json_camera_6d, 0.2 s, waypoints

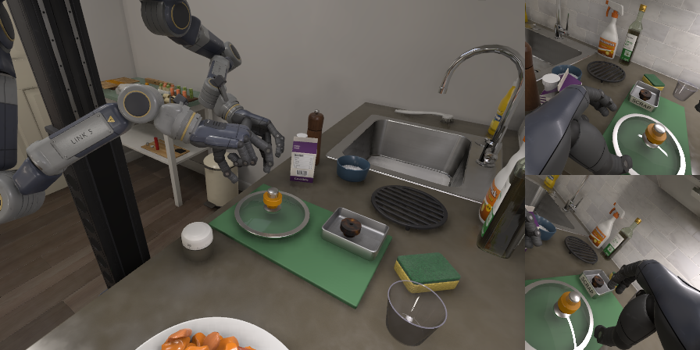R -27 -8 604, 40 80 45, 92 -35 -19, 57, tips 15 11 124, 23 83 125, 6 83 125, -10 40 66, -22 39 59. L -2 -58 756, 14 93 -35, -99 12 -8, 69, tips 15 -5 124, 24 -88 126, 6 -88 125, -10 -40 66, -21 -39 60. Base. Camera 461, 2 -86 -52
{"right": {"position": [-0.027, -0.008, 0.604], "rotation": [0.000, -0.487, 0.873, 0.917, -0.348, -0.195], "gripper": 0.057, "thumb": [0.015, 0.011, 0.124], "index": [0.023, 0.083, 0.125], "middle": [0.006, 0.083, 0.125], "ring": [-0.010, 0.040, 0.066], "little": [-0.022, 0.039, 0.059]}, "left": {"position": [-0.002, -0.058, 0.756], "rotation": [0.035, -0.355, -0.934, -0.990, 0.115, -0.081], "gripper": 0.069, "thumb": [0.015, -0.005, 0.124], "index": [0.024, -0.088, 0.126], "middle": [0.006, -0.088, 0.125], "ring": [-0.010, -0.040, 0.066], "little": [-0.021, -0.039, 0.060]}, "base": [0.000, 0.000, 0.000]}

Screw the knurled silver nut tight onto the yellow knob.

{"done": true}
